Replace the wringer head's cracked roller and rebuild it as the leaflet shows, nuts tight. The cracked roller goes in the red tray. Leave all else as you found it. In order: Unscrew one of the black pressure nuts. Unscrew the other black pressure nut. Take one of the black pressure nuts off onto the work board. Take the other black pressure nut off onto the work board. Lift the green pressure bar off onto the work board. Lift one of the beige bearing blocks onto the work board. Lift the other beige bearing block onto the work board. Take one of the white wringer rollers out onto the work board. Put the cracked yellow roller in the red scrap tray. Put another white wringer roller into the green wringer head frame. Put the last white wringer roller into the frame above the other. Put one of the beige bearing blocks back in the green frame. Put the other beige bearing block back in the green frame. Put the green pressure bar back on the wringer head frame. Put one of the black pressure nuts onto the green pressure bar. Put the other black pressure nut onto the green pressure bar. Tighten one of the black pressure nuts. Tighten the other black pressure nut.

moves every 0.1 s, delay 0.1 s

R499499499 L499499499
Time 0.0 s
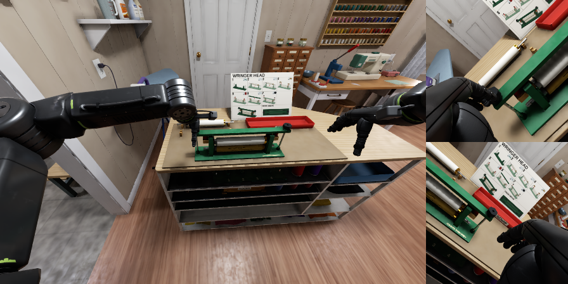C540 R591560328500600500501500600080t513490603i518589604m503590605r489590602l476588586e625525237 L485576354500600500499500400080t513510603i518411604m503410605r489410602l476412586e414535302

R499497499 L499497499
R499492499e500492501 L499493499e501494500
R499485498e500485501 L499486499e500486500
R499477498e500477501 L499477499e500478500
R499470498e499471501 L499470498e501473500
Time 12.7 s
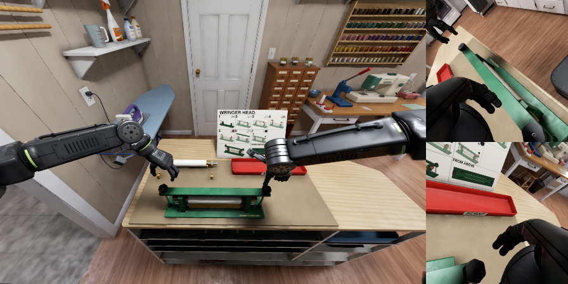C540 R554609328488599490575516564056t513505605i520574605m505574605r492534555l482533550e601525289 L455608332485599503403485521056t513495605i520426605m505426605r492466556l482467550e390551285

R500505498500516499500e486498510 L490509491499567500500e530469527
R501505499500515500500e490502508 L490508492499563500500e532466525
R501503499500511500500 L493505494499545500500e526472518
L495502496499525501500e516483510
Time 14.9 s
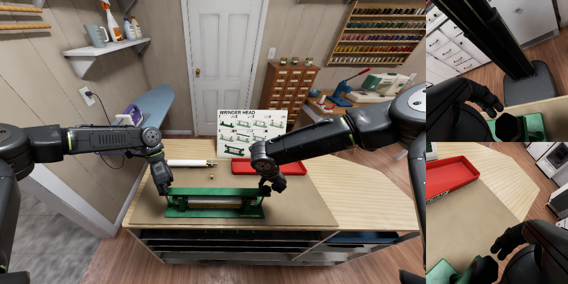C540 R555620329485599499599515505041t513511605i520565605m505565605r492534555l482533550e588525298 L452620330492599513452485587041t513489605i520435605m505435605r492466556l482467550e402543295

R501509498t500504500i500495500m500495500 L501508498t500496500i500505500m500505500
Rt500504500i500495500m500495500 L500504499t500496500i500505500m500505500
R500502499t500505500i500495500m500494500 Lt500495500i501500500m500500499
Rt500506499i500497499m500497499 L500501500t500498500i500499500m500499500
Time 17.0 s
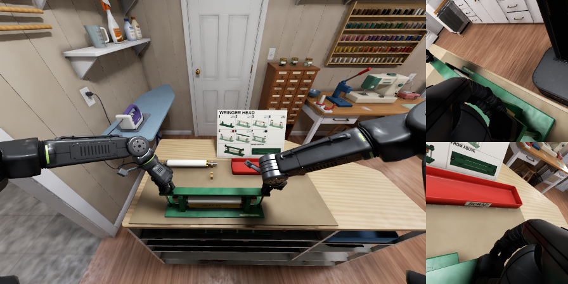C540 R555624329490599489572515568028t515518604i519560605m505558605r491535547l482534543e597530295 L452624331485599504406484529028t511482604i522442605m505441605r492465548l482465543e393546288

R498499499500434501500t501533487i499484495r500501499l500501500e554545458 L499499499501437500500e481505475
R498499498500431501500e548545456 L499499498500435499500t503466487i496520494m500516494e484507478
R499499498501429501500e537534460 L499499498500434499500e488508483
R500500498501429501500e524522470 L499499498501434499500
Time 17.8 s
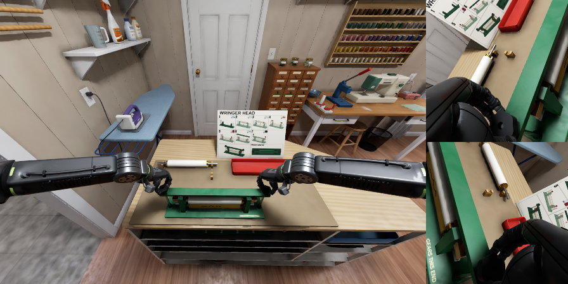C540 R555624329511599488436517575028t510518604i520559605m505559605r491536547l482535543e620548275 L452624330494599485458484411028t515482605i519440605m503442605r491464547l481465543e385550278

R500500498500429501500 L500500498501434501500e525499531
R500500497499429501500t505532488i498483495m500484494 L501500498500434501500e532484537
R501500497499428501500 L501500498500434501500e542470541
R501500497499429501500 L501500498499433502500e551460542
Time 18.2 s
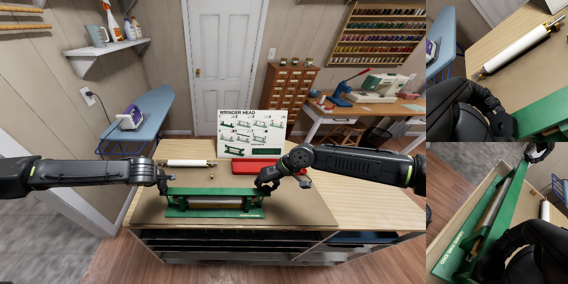C540 R555623329516599499402516507028t512518604i520559605m505559604r491536547l482535543e617550279 L452623330506599486530484406028t514482604i519441605m503442605r491464547l481465543e391550286

R502500497499429501500e471503532 L500500498499433502500e557455538
R502500497499429500500e466491534 L500499497499433502500e560455532
R502500497499429500500e461479535 L500499497499439502500e556460524
R502500498499429499500e458472533 L501499498499448502500e547472517
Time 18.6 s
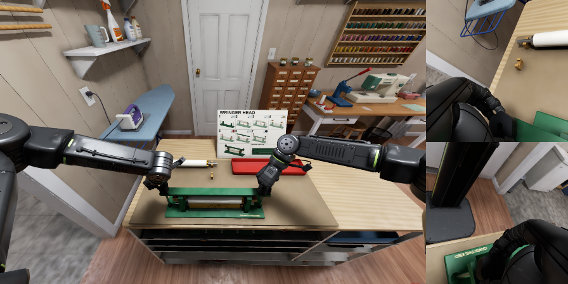C540 R555623329511599511427515433028t513518604i520559605m505558604r491536547l482535543e609550289 L452623330514599493586484452028t513482604i519441605m503441605r491464547l481465543e407536298

R503500498500429499500e458471528 L501499499500463501500
R503499499500429499500e459470523 L501499499500479501500
R503499499500436499500e465474517 L501499499500491500500t503467487
R503499500500446499500t503530489i498485496m500487496e472479512
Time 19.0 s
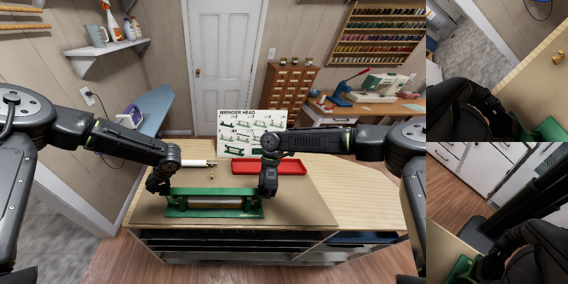C540 R554623329501599515488515402028t513518604i520559605m505558604r491536547l482535543e596541298 L452623330515599500599485496028t513482604i519441605m503441605r491464547l481465543e418529302

R502500500500462499500t502527491i498486496m500489496
Rt502523493i499488497m500490497
R501500499t502525492i499487496m500489496
Rt502523493i499488497m500490497
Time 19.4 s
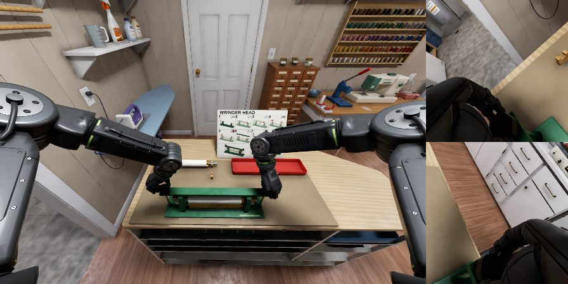C540 R555623329493599513546515412028t513518604i519559605m505558605r491536547l482535543e589536301 L452623330515599500599485501028t512482604i519441605m503441605r491464547l481465543e419529302

Rt502527491i498486496m500488496
Rt503530489i498485496m500487495
Rt502524493i499488497m500489497 Lt502474491i498515495m501513495
R501500500500502501500t501508498i500496499m500496499 L501500499500502500500t501491498i499505499m501505499
R501500500500505501500t500499500i500501500m500501500 L501500500500506500500t500501500i500499500m500499500
R500500500500515500500t500499500i500501500m500501500 L501500500500515500500t500501500i500499500
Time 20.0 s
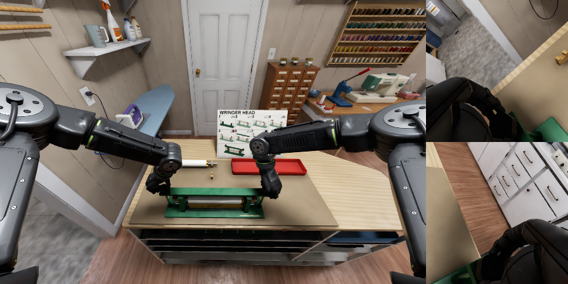C540 R555623329493599513546514413030t512517604i520560605m505559605r491536547l482535543e589536301 L452623330515599500599485500030t512483604i520440605m504440606r491464547l481465543e419529302

R500500500501526500500t500498500i500502500m500502500e503503499 L501500500500526500500t500501500i500498500m500499500e496493496
R499500499501542500500t501498500i500502500m500502500 L501500500500542500500t500502500i500498500m500499500
R499500499501556500500t501495500i500505500m500504500r500499501l500499501e515504492 L501499500500556499500t500506500i500495500m500495500r500501501l500501501e481495488
R499499499500565500500t500497500m500504500l500500502 L501499499500565499500t500505500i500495500m501493500r501502503l500500502e464507482
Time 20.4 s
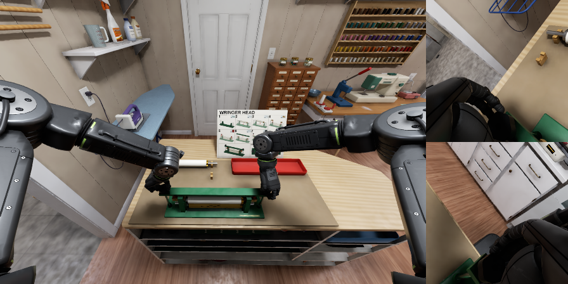C540 R555623329497599515524515404035t512515604i520562605m505562605r491536547l482535543e590536300 L452623330514599496596485475034t512485604i520437606m503438606r491464547l481465543e418528301

R499499499500569500500t500499500r500499505l500499503e530512483 L502499499500569499500t500502500i500498500m502495500r500501505l500501503e448524475
R498499499500570501500i500500501m501501500r500499504l501498505e540523476 L501499498500570500500m501500500l501502505e438539468
R499500499500570501500t500501500i500499500e545529470 L501499499501570500500t500499500r500500502e438547462
R500499500500571501500i500499500r500499503l500500502 L500499499501570500500m500502500r500500502l500500501e444549458
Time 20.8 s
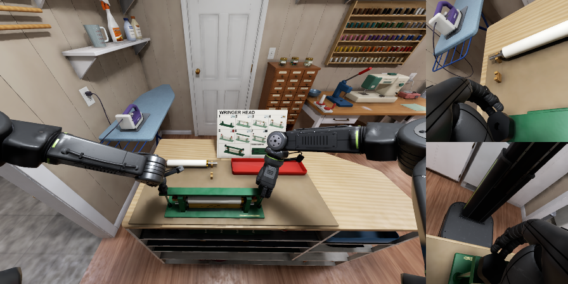C540 R554623329508599513452516414041t513512604i520566605m505566605r492534551l482534546e599539295 L453623330508599486553484417043t512489604i520434606m505432606r491466551l482466546e403532294

R501499500500571501500l500500501e537517466 L499499500501570499500t500499500l500500502e455542459
R500499500501571501500l500500501 L498500499501570499500r500500502
R500499500501570501500r500500502e529511467 L498499499501570498500e480516475
R500499500501570501500l501500501e523508471 L499499499501570498500r500500502
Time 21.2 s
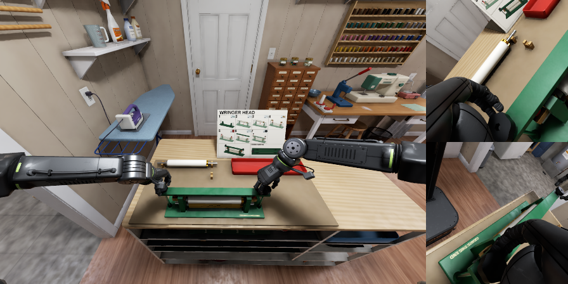C540 R555623329516599502403516484040t513513604i520565605m506566605r492533554l482533549e612545285 L452623330493599484467483407041t512488604i520434606m505434606r492466554l482467550e388546281

R500499500501570501500e520510473 L500499500501570498500e498504498
R500498500501570501500 L500499501501569498500
R499498500502570501500 L501499500501569498500
R499498500502570501500 L501499499500570498500
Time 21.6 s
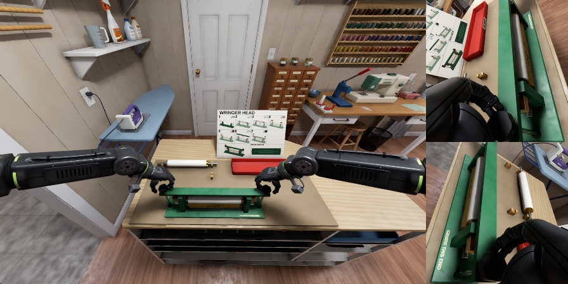C540 R555624329513599489421517559040t513513604i520566605m506566605r492533555l482533550e619548276 L452624330484599493411483458041t512488604i520434606m505434606r492466555l482467550e386547279

R499498500502570501500 L501499498500571498500
R500498501502571501500 L501499498499571498500e524509529
R501499501502571500500e484504524 L501499498499571499500e529502532
R501499500502571499500e476499533 L501499498499570499500e533495533
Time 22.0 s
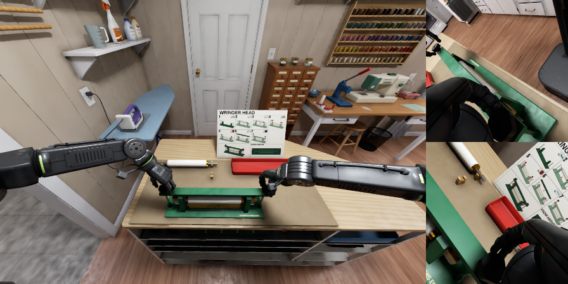C540 R555624329503599483477517596040t513513604i520565605m506566605r492533555l482533550e619550276 L452624330485599505405484525041t512488604i520434606m505434606r492466556l482467550e390551285

R500499499501570499500e467485540 L500499498499570500500e537485533
R500499498501570499500e458473544 L500499498500570500500e542475532
R501499498501570498500e450461544 L499499498500571501500e545469530
R502498498500570498500e446459540 L498498499500571501500e543471524
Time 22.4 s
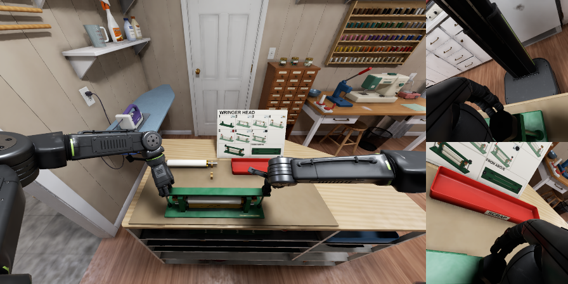C540 R554624329489599488560517578040t513513604i520565605m506566605r492533555l482533550e611547286 L452623330495599514460485590041t512488604i520434606m505434606r492466556l482467550e401548295

R502498498500569498500e448464532 L497498499500569501500e540472520
R501497498500560498500e456472524 L498498499500559501500e534477514
R500498498499547498500e466479516 L498498499500546502500
R500498498499529498500 L499498499500529502500
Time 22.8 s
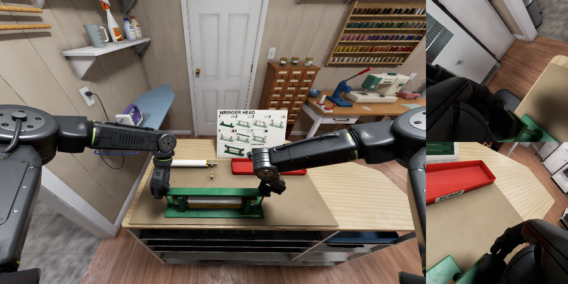C540 R555624329484599498597516516040t513513604i520565605m506566605r492533555l482533550e595535297 L452623330506599514532484594041t512488604i520434606m505434606r492466556l482467550e413538302

hold
hold
R500499499500501500500
hold
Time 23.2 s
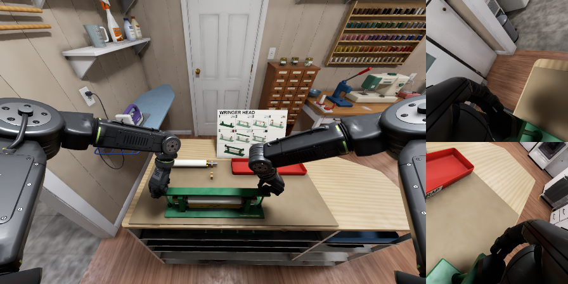C540 R555623329485599500599515498040t513513604i520565605m506566605r492533555l482533550e590532299 L452623330507599513549485586041t512488604i520434606m505434606r492466556l482467550e417536303

L500500499500500500500
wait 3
L499500498
hold
hold
L500499499
hold
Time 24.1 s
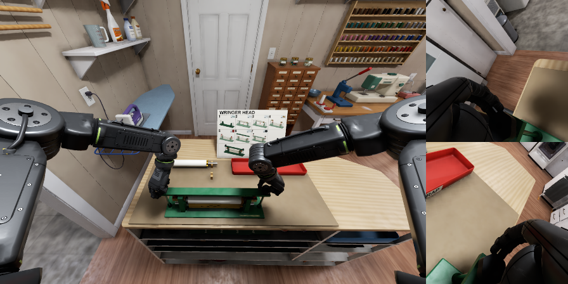C540 R555623329485599500599515498040t513513604i520565605m506566605r492533555l482533550e590532299 L452623330507599513549485586041t512488604i520434606m505434606r492466556l482467550e416536303

hold
Rt500505500i500495500m500495500 Lt500495500i500505500m500506500
hold
Ri500495500m500495500 Lt500495500i500505500m500506500
Rt500501500i500499500m500495500 Lt500496500i500506500m500501499
Rt500503500i500498500m500498500 Lt500498500i500502500m500503499
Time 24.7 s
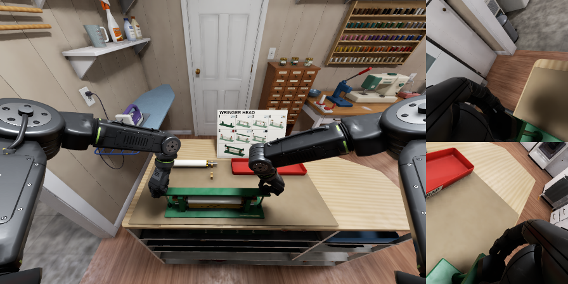C540 R555623329485599500599515498033t513516604i520562605m506561606r492533555l482533550e590532299 L452623330507599513549485586032t512483605i520439606m505438606r492466556l482467550e416536303

Rt501511498i499495499m499495498r500501498l500500498 Lt501491498i500505499m500506498r500500498l501500499
Rt501518496i499491498m499493497r500500497 Lt501488497i499506498m500508497l501500498
Rm500492497l500500498 Lr500500497
R500500499500493500500t502518496i499490498m500491497r500500498l501500498e495493500 L500500499500493500500t501488498i499508499m500509498l501500498e501500501
R500500499500479500500r500500498 L501500499500479500500i499508499r500500498l500500498
R500501500500462500500r500500498l500500498e502488495 L501500499501462500500r500500498l500500498e493504497
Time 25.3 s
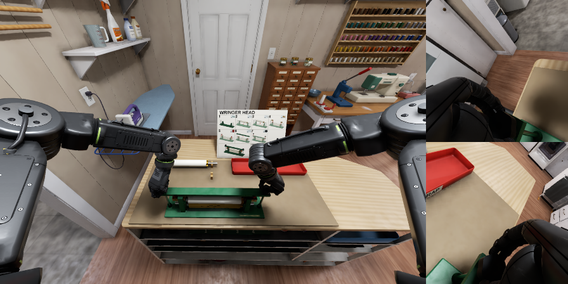C540 R555623329485599500599515498030t512518604i520561605m505560605r492533553l482533548e590532299 L452623330507599513549485586030t513482604i520439605m505439605r492466553l482467548e417536303

R500501500500446500500t501517496r500500498l500500498 L502500499501446500500t501486497r500500498l500500498
R499500500500435500500e526499483 L502500500501435500500t501484496i499508498m500509497r500500498e479506490
R499500500500429500500m500492498r500500498l500501498e545517475 L502500500500429500500t502482496i499509498m500510497r500500498l500499498e469513484
R498500500500427500500e558534466 L502500501500427499500t502481495r500499498e460521478
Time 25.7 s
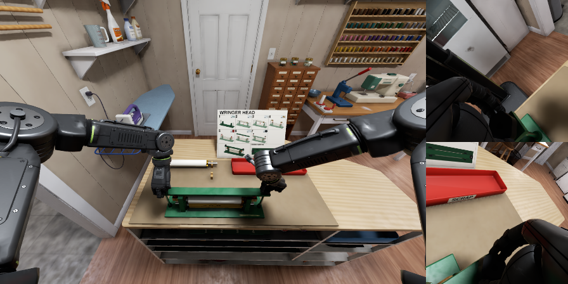C540 R555623329487599492586515549029t513518604i520560605m505560605r492533550l482533545e593529297 L452623330499599516498484599030t512482604i520440606m505440605r492466550l482467545e413537301

R499500499501427501500e562544458 L502500501500427499500t502482495r500499498l500499498e454529471
R499500499501427501500t500517496r500501499l500501499e556547454 L501500501500427499500t501482495
R499500499501427501500e546543455 L500500501500427499500e461517467
R500500498501427500500e532532463 L500500501501427500500
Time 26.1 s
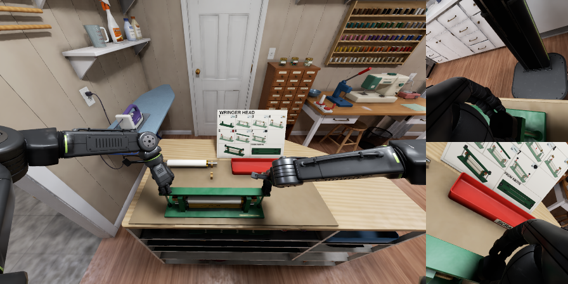C540 R554623329496599484522516596029t512518604i519561605m505560605r492534548l482534543e611540285 L452623330488599510426484565029t514482604i521440606m505440605r492465548l482466543e399544293

R500501498501427500500e520519474 L499500501501427500500r500499499l500499500e470508468
R500501498501428501500t503517496r500501499 L499500501501428499500e475506471
R500501498500430501500 L499500501501430499500
R500500499500432502500 L499500500501432499500
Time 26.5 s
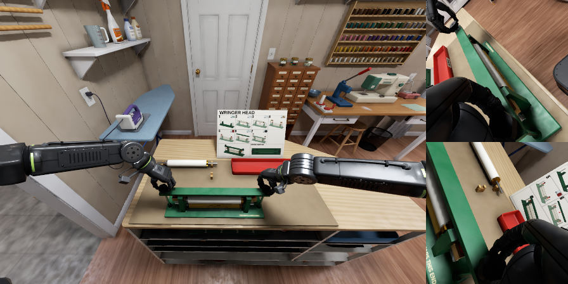C540 R554624329510599487444516581029t512519604i520561605m505561605r492535548l482535543e619548275 L452624331483599498402483489029t513482604i521440606m505440605r492465547l482465543e389546283

R500501499500434501500 L499500500501433499500e495494492
R500501498499433501500 L499500499501433500500
R501501497499431501500 L499500500501432500500
R501501497499429501500t499516496i499489498r499501500 L499500500501429500500e510509514
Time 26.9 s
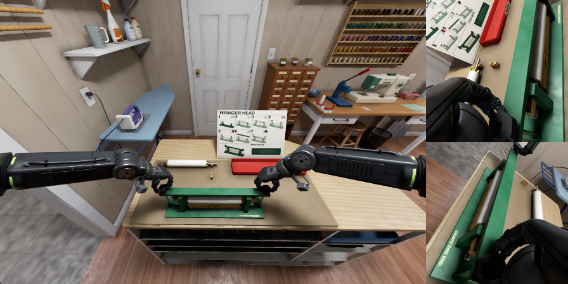C540 R555624329516599497403516520029t514519604i520561605m505560605r492535547l482535543e618549278 L452624330490599487437484424029t512482604i520440606m505440605r492464547l482465543e386545279

R501500497499427501500e474506531 L499500500501427501500
R501501497499427501500e468497535 L499500500501426501500e524506530
R501501498499426500500e462485537 L499500499500427501500e535494537
R501500498499426499500e458476536 L500500498500427502500e546477542
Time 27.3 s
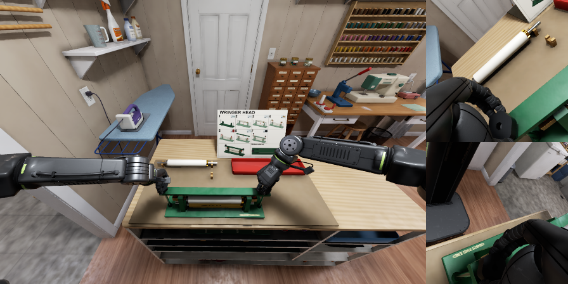C540 R555623329512599510419516444029t512518604i520561605m505560605r491536547l482535543e610550287 L452623331503599484511484402029t512482604i520440605m505439605r492464547l482465543e390547284

R501500499499426499500e455470533 L499500498500427502500e555463542
R502500499499427499500t501518495i499491498m500493498e456471527 L499500498499427503500e560457538
R502500499499427499500e458471522 L499500497499427502500e563457531
R502500500499432499500e464475516 L500499497499432502500e559462523
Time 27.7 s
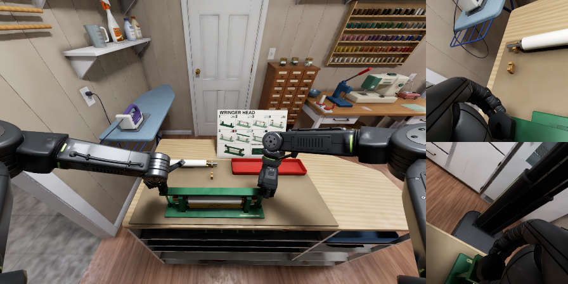C540 R555623329501599516487516402029t513518604i520560605m505560605r491536547l482535543e598542297 L452624330514599491580483442029t511482604i520440605m505439605r492464547l482465543e404538296

R501500500499452499500 L500499498500451502500t504482496i498509498r499499500
hold
R501500499500491499500
Le506498502
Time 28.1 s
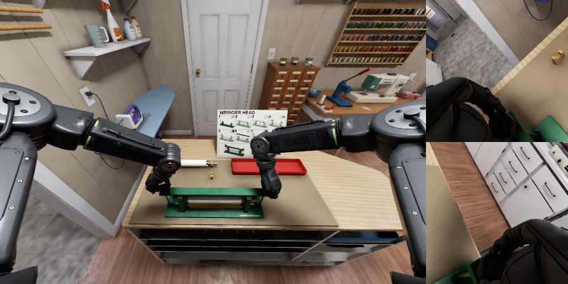C540 R555623329493599513545515412029t513518604i520560605m505560605r491536547l482535543e589536301 L452623330516599500599484499029t512482604i520440605m505439605r491464547l482465543e418529302

hold
hold
Rt499517496 Lt503482496
R500500499500502500500t500508498i500495499m500496499 L501500499500502500500t501492498i500504499m500505499
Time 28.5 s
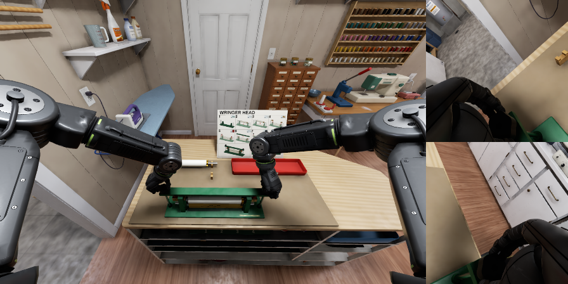C540 R555623329493599513547515413029t513518604i520560605m505560605r491536547l482535543e589535301 L452623330515599500599485501029t512482604i520440605m505440605r491464547l482465543e420528302

R500501499500506500500t501500500i500501500m500500501 L501500499500506500500t500501500i500499500m500501500
R500501499500515500500t501499500m500501500 L500500499500515500500m500499500
R500500499501526500500t500499500i500502500m500502500e505503498 L500500500500526500500t500502500i500499500m500499500
R500500499501542500500t500499500i500502500m500502499 L500500500500542500500t500502500i500498500m500498500
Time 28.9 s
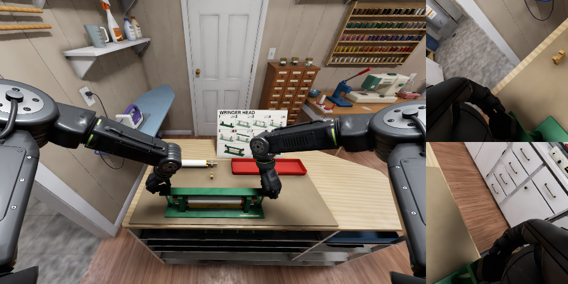C540 R555623329494599513544514411032t513516604i520561605m505561606r491536547l482535543e589536301 L452623330515599499599485497032t512483604i520439606m505439606r491464547l482465543e419528302

R499500499501556500500t500497500i500503500m500503500e515504492 L501500500500556500500t499503500i500497500m500497500e478500489
R499500499500565501500i500503500m500503500 L501499499500565500500t500503500i500497500m500496500e460512482
R498499499500569501500e531512483 L502499499500569499500t500502500i500497500m500498500r500500501l500500501e446528475
R498499499500570501500r500500501l501498502e540523476 L501500499500570499500r500502505l501502503e437541467
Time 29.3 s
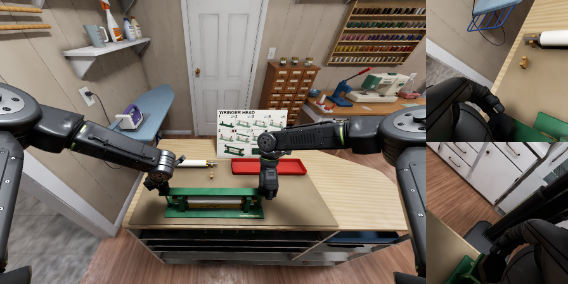C540 R554624329501599515498515401037t513514604i520564605m505564605r491536547l482535543e593537298 L452623330513599492586485451037t512486604i520436606m505436606r491464547l482465543e413527298

R498499499500570501500r500498505l500498504e544528470 L501499499501570499500i500499500r500501503l500501503e438547461
R500499500500570501500r500499504l500498504 L500499499501570499500r500501505l501502504e444548457
R501499500500571501500e537517466 L499499499502570499500r500501504l500500503e456539459
R501499500501571501500r500500502 L498499499502570499500l500500501e468528465
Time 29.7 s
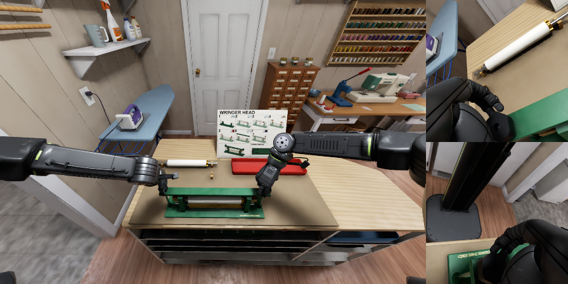C540 R554623329512599510429515432040t513513604i520565605m505566605r491534550l482533546e607543290 L453623330504599484526483405041t512488604i520434606m505434606r491465551l482466546e394541287

R500499500501571501500l501500501e528511468 L498500499502570499500l500500501
R500498500501570501500r500500502l501500501e524508470 L499499500501570499500r500500501l501501502e492504489
R500499500501570501500r500500502l501500501e521511472 L500499500501570499500
R500499500501570501500l500500501 L501498501500569498500t500499500
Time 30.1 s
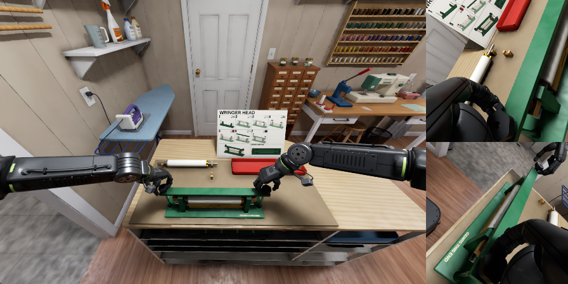C540 R555624329516599497402517514040t513513604i520566605m505566605r491534553l482532548e616546280 L452624330489599487441483421041t512488604i520434606m505434606r491466555l482467549e386547279

R499499500502570501500l500500501 L501499500500570498500
R499498501502570501500r500500501l500500501 L501499499500570498500
R499498501502570501500 L501499498499571498500e519509525
R500498501502571501500 L501498498499570498500
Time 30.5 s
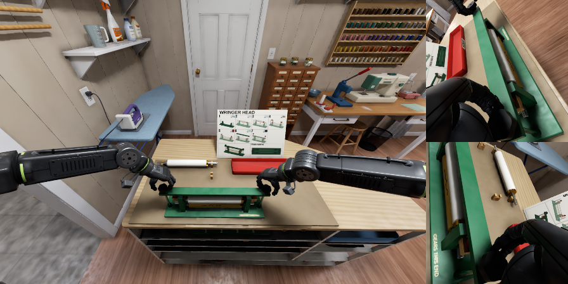C540 R555623329510599486441517579040t513513604i520566605m505566605r491534555l482532549e620548274 L451623330483599498402483486040t512487604i520434606m505434606r491466555l482467550e387549282

R500498501502571500500r500499501e483504525 L501498498499571498500e528501531
R501498500502571500500e476500532 L501499498499570499500
R500499499502570499500e467486540 L501499498499571500500e537488533
R500499498501570499500e459475543 L500500498499570500500e542477532
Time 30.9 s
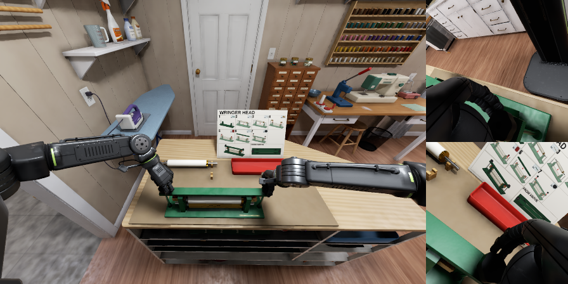C540 R555624329496599484516517597040t513513604i520566605m505566605r491534556l482532550e616550280 L452623330488599510422485561040t512487604i520434606m505434606r491466555l482467550e395551290

R501499498500570498500e450462544 L499499499500570500500e546466530
R502498498500570498500e445459540 L498499499500570501500e543469524
R502498498500569497500e447463533 L498498499500569501500e539472519
R501497498500559498500e456472524 L498498499500559501500e532479513
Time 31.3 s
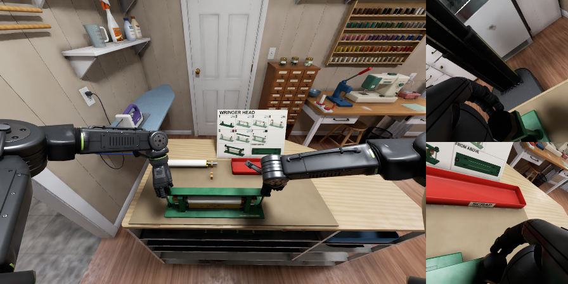C540 R554624329486599491581517556040t513513604i520566605m505566605r491533556l482532550e602541293 L452624330500599516489485598040t512487604i520434606m505434606r491466555l482467550e408542299

R500498498500547498500e466480516 L498498499500547501500
R500498498499529499500 L499498499500529501500
hold
R500499499 L500499499500505501500
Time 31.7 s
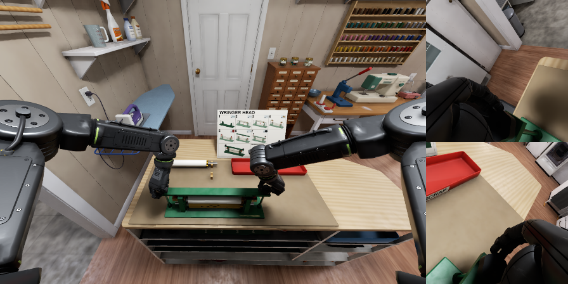C540 R555623329485599500599515502040t513513604i520566605m505566605r491533556l482532550e591533299 L452623330508599513545485588040t512487604i520434606m505434606r491466555l482467550e416536303

R500499499500501499500
hold
hold
hold
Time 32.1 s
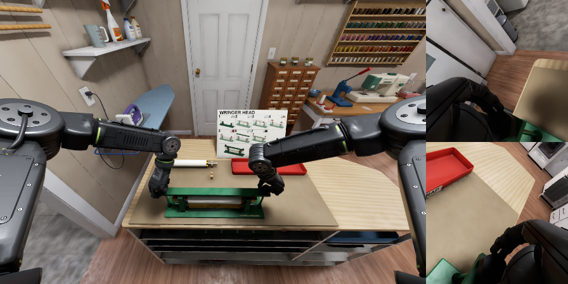C540 R555623329485599500599515498040t513513604i520566605m505566605r491533556l482532550e590532299 L452623330508599513549485586040t512487604i520434606m505434606r491466555l482467550e416536303

Rt500505500i500495500m500495500 Lt500495500i500506500m500506500
hold
Ri500495500m500495500 Lt500495500i500506500m500506500
Rt500504500i500499500 L500500499t500496500i500501500m500500499
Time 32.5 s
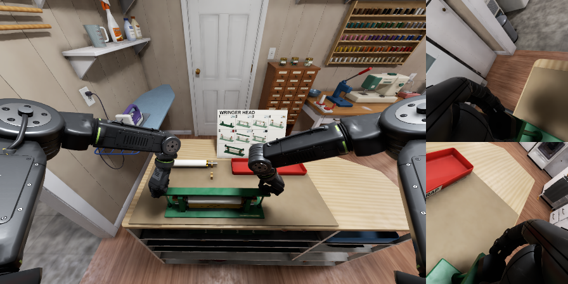C540 R555623329485599500599515498033t513516604i520562606m505562605r491533556l482532550e590532299 L452623330508599513549485586033t512483605i520438606m505438606r491466555l482467550e416536303

Rt500502499i500498499m500498499 Li500503499m500504498
Rt501509498i499494498m500495498r500500498l500501499 Lt501490498i499507499m500507498r500500498l500500498
Rt501516496i499491498m500492497l501500498 Lt501484496i499510498m500511497
Rt501517496i499491498m500492497r500500497l501500498 Lt501483496i499510498r500500497l501500498
R500499500500493500500i499491499m500492498l501500498e496493500 L500499499500492500500l501500498e502499501
R500499500500479500500r500500498l501500498 L501499499500479500500r500500498
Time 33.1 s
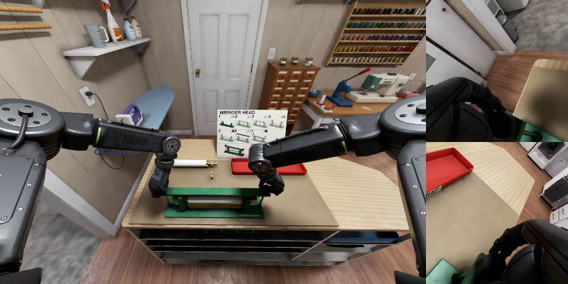C540 R555623329486599500599514498030t512518604i520561605m505560605r492533553l482533548e590533300 L452623330507599513549485586029t513481604i520440606m506439605r491466553l482467548e416536303

R500499500500462501500m500492498r500500498l500500498e503487494 L501500499501462500500r500500498l500500498
R500499500500446501500i499491498r500500498l500500498 L501500499501446500500t502484496r500500498l500500498
R499499500500435501500e526497482 L501500499500435500500e479505490
R499499500500429500500t502517496r500500498l500501498e545516474 L502499500500429500500r500499498l500499498e471510485
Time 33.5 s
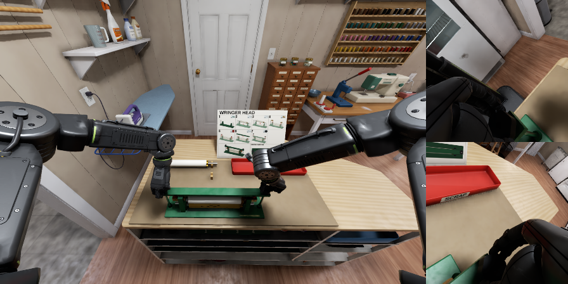C540 R555624329486599494590515540029t512518604i520560605m505560605r492533551l482533545e591529298 L452624330501599515508485599029t512482605i521440605m506439605r492467550l482467545e414537302

R498499500500427500500e558533466 L502499500500428500500e461519477
R498499499501427500500e561544458 L502499500500427500500e454527472
R498499499501427500500r500501499l500501499e555547455 L500500500500427499500t502483495r500499498l500499499
R499499499501428501500e545543455 L500500500500427499500e460518467
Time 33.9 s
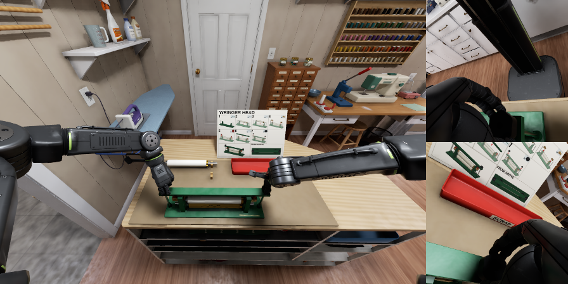C540 R554623329495599485532516593029t512518604i520561605m505560605r492533549l482534544e606536288 L452623330489599511433484573029t513482605i521440605m506440605r492466549l482466544e402542296

R500499499501427501500e532530463 L500499501501427499500
R500499498500427501500e520519474 L499499501501427499500e470510468
R499500498501428501500t503516496r500501499l500501500 L499499501501428499500e475507471
R499500498500431501500 L499499500500430499500
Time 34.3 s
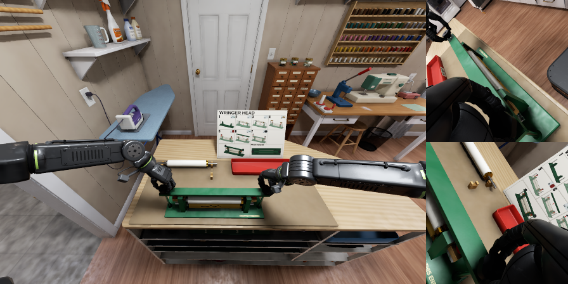C540 R554624329507599485462516591029t513519604i520561605m505561605r492534548l482535543e619548276 L452624330484599502402484510029t513482604i521440605m506440605r492465547l482465543e391545285

R499499499500433501500 L499499500500432499500e491492486
R499500498500434501500 L499499500500433499500
R499500498499433501500t500515496i499489498r500501499 L500499499501433500500
R500499497499431501500 L500499499501431500500
